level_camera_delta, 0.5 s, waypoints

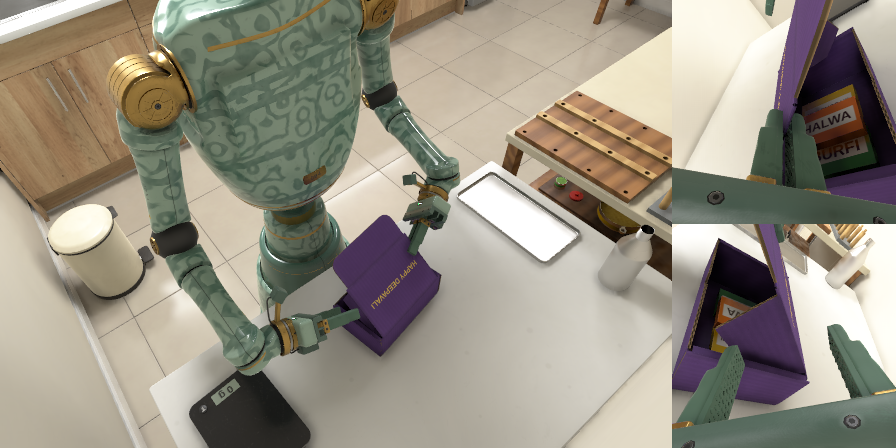R -47 867 473, 84 28 47, 51 -73 -46, 68. L 106 867 629, -43 26 -86, -47 75 46, 5. Base. Camera 1001, -6 77 63, 100 7 0

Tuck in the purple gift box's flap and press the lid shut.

R492429490514523592513 L500501500499500501495 B500500500
